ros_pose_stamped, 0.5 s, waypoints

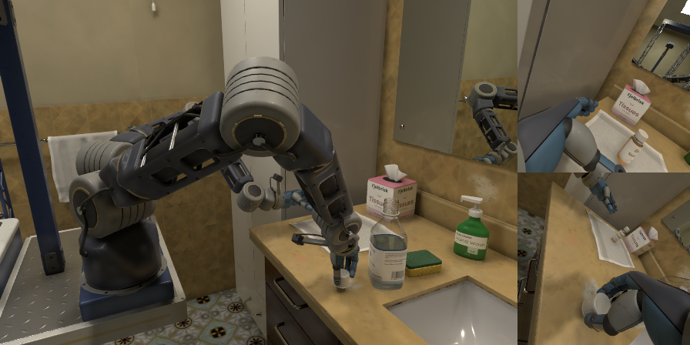R 661 -208 38, 0 0 -100, 76 65 0, 30, tips 13 17 104, 17 60 106, 4 60 106, -10 53 102. L 788 100 87, 71 -67 -23, -67 -74 7, 81, tips 13 26 94, 17 -104 95, 4 -104 96, -10 -105 93. Camera 208 -820 519, 37 88 -29, 92 -39 -3
right_pose: {position: {x: 0.6610, y: -0.2082, z: 0.0380}, orientation: {x: -0.420, y: -0.908, z: 0.001, w: 0.001}}
right_gripper: {position: 0.0302}
right_thumb: {thumb_x: 0.0127, thumb_y: 0.0173, thumb_z: 0.1045}
right_index: {index_x: 0.0172, index_y: 0.0598, index_z: 0.1056}
right_middle: {middle_x: 0.0036, middle_y: 0.0605, middle_z: 0.1055}
right_ring: {ring_x: -0.0103, ring_y: 0.0534, ring_z: 0.1017}
left_pose: {position: {x: 0.7880, y: 0.0998, z: 0.0873}, orientation: {x: 0.740, y: -0.262, z: 0.568, w: 0.248}}
left_gripper: {position: 0.0806}
left_thumb: {thumb_x: 0.0126, thumb_y: 0.0259, thumb_z: 0.0940}
left_index: {index_x: 0.0174, index_y: -0.1044, index_z: 0.0946}
left_middle: {middle_x: 0.0037, middle_y: -0.1043, middle_z: 0.0956}
left_ring: {ring_x: -0.0100, ring_y: -0.1051, ring_z: 0.0929}

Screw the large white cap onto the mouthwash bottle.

right_pose: {position: {x: 0.6877, y: -0.2133, z: 0.2297}, orientation: {x: -0.202, y: -0.979, z: -0.002, w: 0.001}}
right_gripper: {position: 0.0153}
right_thumb: {thumb_x: 0.0146, thumb_y: 0.0385, thumb_z: 0.0994}
right_index: {index_x: 0.0167, index_y: 0.0457, index_z: 0.1022}
right_middle: {middle_x: 0.0040, middle_y: 0.0524, middle_z: 0.1033}
right_ring: {ring_x: -0.0103, ring_y: 0.0533, ring_z: 0.1018}
left_pose: {position: {x: 0.7501, y: -0.0418, z: 0.0997}, orientation: {x: 0.736, y: -0.250, z: 0.596, w: 0.199}}
left_thumb: {thumb_x: 0.0126, thumb_y: 0.0261, thumb_z: 0.0939}
left_index: {index_x: 0.0173, index_y: -0.1040, index_z: 0.0940}
left_middle: {middle_x: 0.0037, middle_y: -0.1045, middle_z: 0.0955}
left_ring: {ring_x: -0.0101, ring_y: -0.1051, ring_z: 0.0929}
